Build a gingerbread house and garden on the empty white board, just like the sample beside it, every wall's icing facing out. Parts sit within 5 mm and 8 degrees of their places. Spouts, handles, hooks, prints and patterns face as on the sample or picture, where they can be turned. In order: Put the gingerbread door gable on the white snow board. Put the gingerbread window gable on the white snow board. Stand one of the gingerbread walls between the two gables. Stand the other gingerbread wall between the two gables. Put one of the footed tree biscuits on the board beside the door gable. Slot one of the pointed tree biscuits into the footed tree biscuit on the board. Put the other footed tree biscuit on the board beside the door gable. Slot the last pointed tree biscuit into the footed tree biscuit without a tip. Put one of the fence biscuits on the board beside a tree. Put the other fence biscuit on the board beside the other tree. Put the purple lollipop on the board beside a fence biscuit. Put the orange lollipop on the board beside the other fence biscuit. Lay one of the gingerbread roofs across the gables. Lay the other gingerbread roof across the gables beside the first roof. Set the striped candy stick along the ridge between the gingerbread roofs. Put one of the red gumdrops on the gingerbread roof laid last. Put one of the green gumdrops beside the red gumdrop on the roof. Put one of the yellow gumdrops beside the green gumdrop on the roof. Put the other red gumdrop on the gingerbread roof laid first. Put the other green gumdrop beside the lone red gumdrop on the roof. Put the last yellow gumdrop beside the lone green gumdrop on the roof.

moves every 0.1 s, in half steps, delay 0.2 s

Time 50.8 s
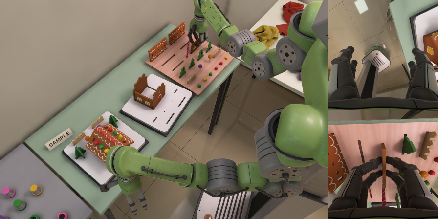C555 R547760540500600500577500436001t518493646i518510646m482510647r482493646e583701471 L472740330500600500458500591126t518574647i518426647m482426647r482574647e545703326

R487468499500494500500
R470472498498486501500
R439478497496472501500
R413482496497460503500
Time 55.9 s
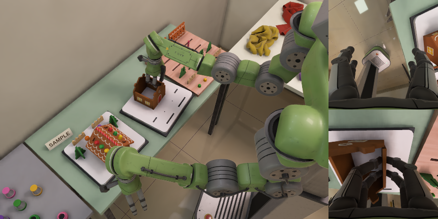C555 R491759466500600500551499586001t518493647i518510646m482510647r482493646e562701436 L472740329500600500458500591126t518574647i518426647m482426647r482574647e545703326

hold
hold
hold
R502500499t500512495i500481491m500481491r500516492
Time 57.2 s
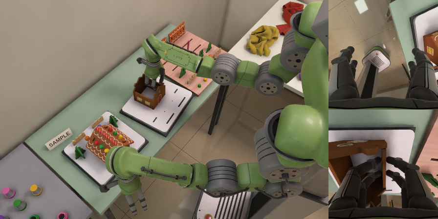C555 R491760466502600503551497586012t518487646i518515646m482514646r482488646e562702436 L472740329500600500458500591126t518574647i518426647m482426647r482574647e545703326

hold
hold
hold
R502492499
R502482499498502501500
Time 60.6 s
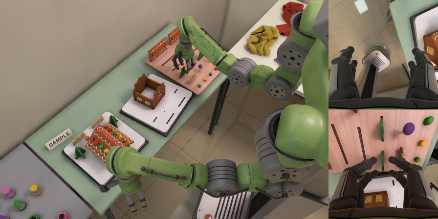C555 R526760492500600500577500436023t518480646i518519647m482521646r482480647e583713442 L472740329500600500458500591126t518574647i518426647m482426647r482574647e545703326

R502532499t500504500i500494500m500496500r500505500
R502516499t500504500i500494500m500496500r500505500
Rt500504500i500494500m500496500r500505500
Rt500504500i500494500m500496500r500505500
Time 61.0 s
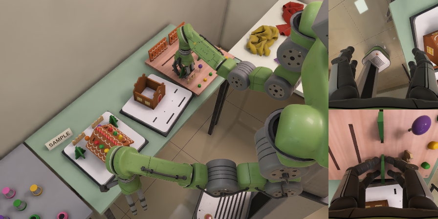C555 R526769492500600500577500436012t518485646i518513647m482517646r482486647e584718441 L472740330500600500458500591126t518574647i518426647m482426647r482574647e545703326

Rt500504500i500494499m500496500r500505500
R502500499t500504500i500498499m500495500r500506500
Rt500499500r500501499
Rt500499500m500495500r500500499
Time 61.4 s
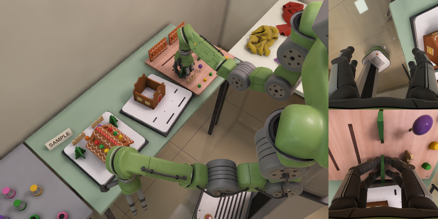C555 R526770492499600500577501436004t518489647i518508648m482512646r482490647e584718441 L472740329500600500458500591126t518574647i518426647m482426647r482574647e545703326

Rt500503499i500495498m500497499r500505498
Rt500509497i500487495m500490496r500514495
Rt500514495i500481491m500484492r500521491
Rt500514493i500479489m500481490r500522489
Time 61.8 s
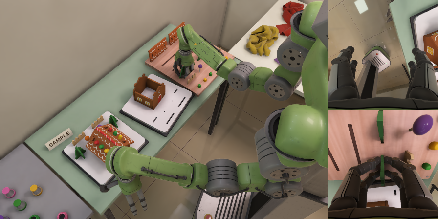C555 R526770492499600500577500436003t518489647i518508647m482510647r482490647e584718441 L472740329500600500458500591126t518574647i518426647m482426647r482574647e545703326

Ri500479489
Rt500513494
hold
hold
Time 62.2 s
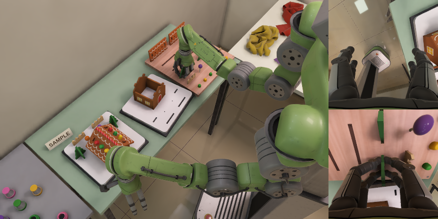C555 R526770492499600500577500436000t518491646i518507647m482509646r482492647e584718441 L472740330500600500458500591126t518574647i518426647m482426647r482574647e545703326

R501494497
R501490497
R502484499
R502478499
R502470499
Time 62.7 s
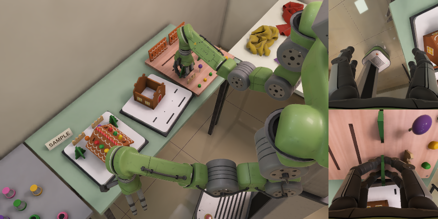C555 R526769491499600500577501436000t518491646i518507647m482509646r482492647e584718441 L472740330500600500458500591126t518574647i518426647m482426647r482574647e545703326

R501466497
R497466486
R493466470499498498500
R484466446
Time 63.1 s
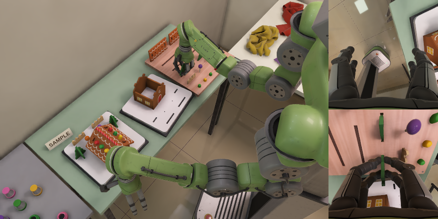C555 R526764491499600500577501436000t518491646i518507647m482509646r482492647e583716441 L472740330500600500458500591126t518574647i518426647m482426647r482574647e545703326

R476464424
R470464402
R466462389
R463464383
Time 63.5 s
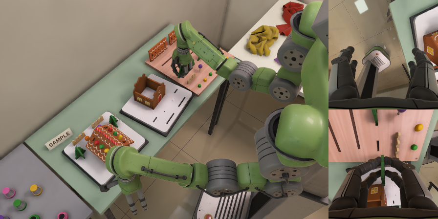C555 R522756479500600500577500437000t518491646i518507647m482509646r482492647e583714437 L472740330500600500458500591126t518574647i518426647m482426647r482574647e545703326

R463464382
R462468384499500498500
R458472386499498496500
R450484388498496490500
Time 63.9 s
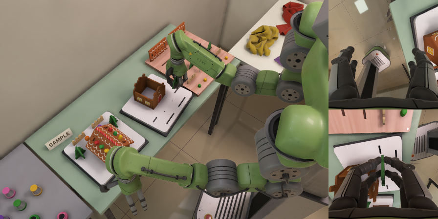C555 R515750459500600501577500436000t518491646i518507647m482509646r482492647e582711429 L472740329500600500458500591126t518574647i518426647m482426647r482574647e545703326

R442498394499492485500
R434518407501490478500
R431538423499488475500
R439550446498488477500
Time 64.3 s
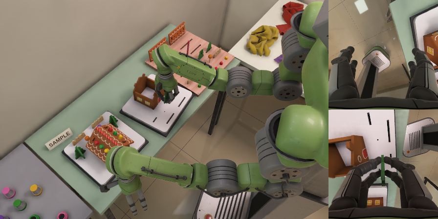C555 R505746436507600501579495439000t518491646i518507647m482509646r482492647e574706422 L472740329500600500458500591126t518574647i518426647m482426647r482574647e545703326

R451556465498490484500
R468552484498494490500
R484542497
R495528504500498500500
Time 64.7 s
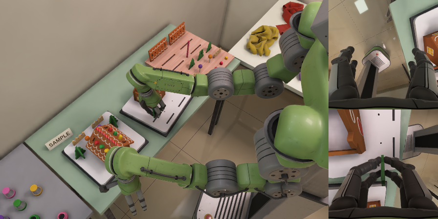C555 R492757422525597503582481445000t518491646i518507647m482509646r482493647e555702418 L472740329500600500458500591126t518574647i518426647m482426647r482574647e545703326

R500516506
R501504504
hold
hold
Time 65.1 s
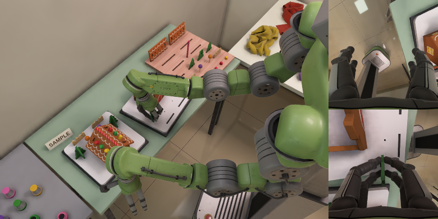C555 R490762423526597503582480446000t518491646i518507647m482509646r482493647e551704418 L472740329500600500458500591126t518574647i518426647m482426647r482574647e545703326

R503504501499504498500
R503508501501506497500
R503508503
R503508501500502500500i500479489m500482492r500521489
R501506502
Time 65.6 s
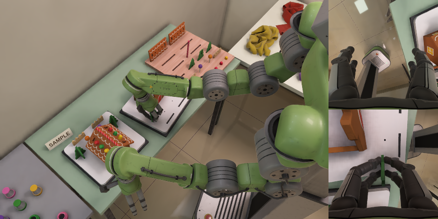C555 R490763422527596502580479445000t518491646i518507647m482509646r482493647e551705418 L472740329500600500458500591126t518574647i518426647m482426647r482574647e545703326

R499504503
R499504503
R498504501
R497502499501500502500
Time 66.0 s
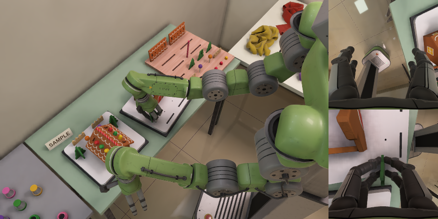C555 R490765423527596502580479444000t518491646i518507647m482509646r482493646e550705418 L472740329500600500458500591126t518574647i518426647m482426647r482574647e545703326

R499502496504498505500
R502500493508498510500
R505500492508498516500
R508502493507498519500
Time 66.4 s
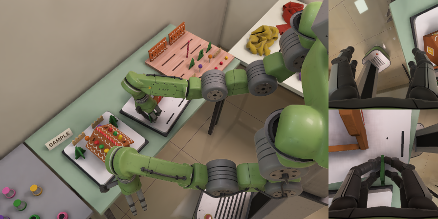C555 R489765423526596503580480444000t518491646i518507646m482509646r482493647e550706418 L472740329500600500458500591126t518574647i518426647m482426647r482574647e545703326

R511504496504496522500
R513508500498498522500
R511512502491498521500
R510512505487500516500
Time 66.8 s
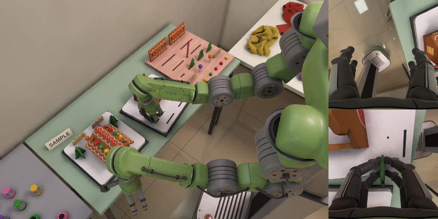C555 R489766422514599509583493445000t518491646i518507646m482509646r482493647e558712416 L472740329500600500458500591126t518574647i518426647m482426647r482574647e545703326

R508510505487500511500
hold
R504502500
hold
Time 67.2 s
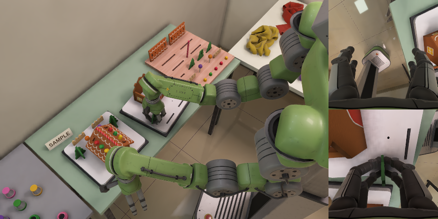C555 R491768422502600501584499445000t518491646i518507646m482509646r482493646e565719418 L472740329500600500458500591126t518574647i518426647m482426647r482574647e545703326

hold
Rt500507497i500489495m500491496r500511495
Rt500501500i500499500m500499500r500501500
Rt500499500i500501500m500501500r500499500
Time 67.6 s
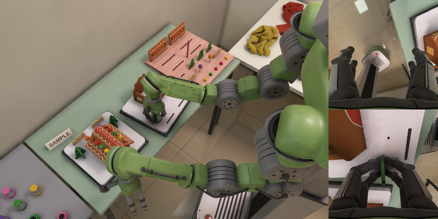C555 R491768422501600500584499445000t518491646i518507646m482509646r482493646e566719418 L472740329500600500458500591126t518574647i518426647m482426647r482574647e545703326

Rt500498500i500501500m500502500r500499500
Rt500498499i500502499r500498499
Rt500497500i500502500m500503500r500498500
Rt500491500i500511500m500508500r500490500
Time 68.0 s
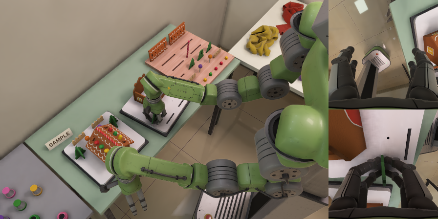C555 R491768422501600500584499445005t518488647i518509647m482511647r482490647e566719418 L472740329500600500458500591126t518574647i518426647m482426647r482574647e545703326

Rt500492500m500508500r500489500
Rt500495500r500491500
Rr500496500
hold
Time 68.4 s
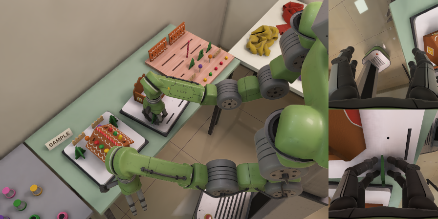C555 R491769422502600501584499445021t518481647i518518647m482518647r482482647e566719418 L472740329500600500458500591126t518574647i518426647m482426647r482574647e545703326

hold
R503494501
R503488501
R503476501
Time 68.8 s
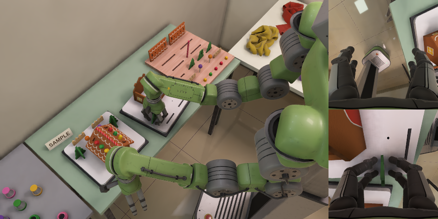C555 R491768422501600501584499445024t518480647i518520647m482520647r482480647e566719418 L472740329500600500458500591126t518574647i518426647m482426647r482574647e545703326

R503462501
R503440503
R506422504498500501500
R510408509
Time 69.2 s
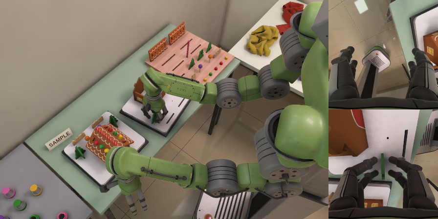C555 R491763422501600501584499445024t518480647i518520647m482520647r482480647e566718418 L472740329500600500458500591126t518574647i518426647m482426647r482574647e545703326

R518404519496502501500
R528414536495502504500
R539434560492504507500
R552462583488504509500
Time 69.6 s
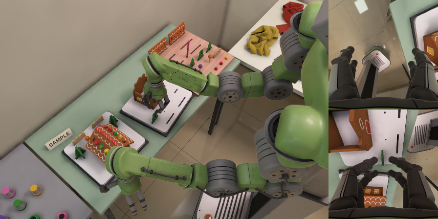C555 R493744425500600499583500445024t518480647i518520647m482520647r482480647e565709419 L472740329500600500458500591126t518574647i518426647m482426647r482574647e545703326

R561490601484506510500
R565508613483506511500
R567514618483508513500
R567516618485508512500
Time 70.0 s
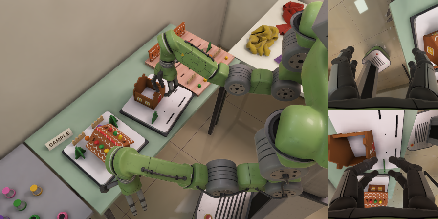C555 R503738442492599490581500442024t518480647i518520647m482520647r482480647e574706426 L472740329500600501458500591126t518574647i518426647m482426647r482574647e545703326

R568516616485506512500
R568516616486506509500
R566518616490504508500
R564518617493504505500
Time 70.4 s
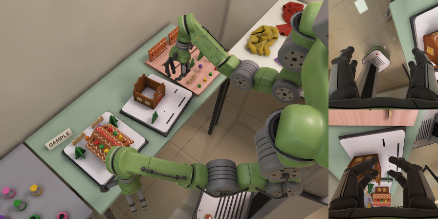C555 R516741466482596479579501438024t518480647i518520647m482520647r482480647e583710435 L472740329500600500458500591126t518574647i518426647m482426647r482574647e545703326

R564518615495502504500
R559518608
R552522594500502500500
R541522572
